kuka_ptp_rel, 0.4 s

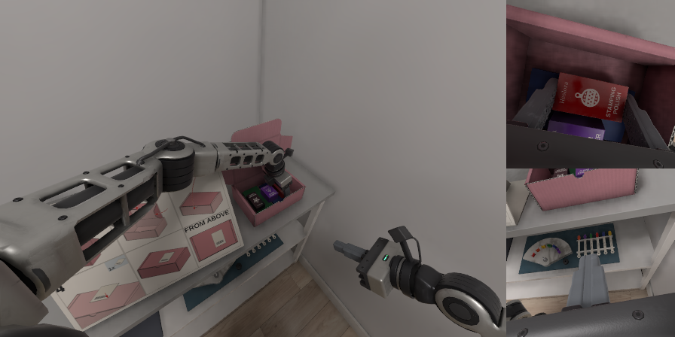R joints -22 58 -13 129 59 -30 -19, 352 -177 92, 55 61 -57, 74 -67 0, 0. L joints 74 2 -101 46 87 -53 -1, 581 -13 36, 20 -22 -95, -73 -68 0, 71. Torso joints 463. Base. Head 10 42. Camera 122 15 543, 73 13 -67, 17 -98 0

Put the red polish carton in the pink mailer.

L: PTP_REL {A1 -0.02, A2 0.01, A3 0.01, A4 -0.04, A5 0.00, A6 0.01, A7 -0.05}
L: GRIP(83.8)
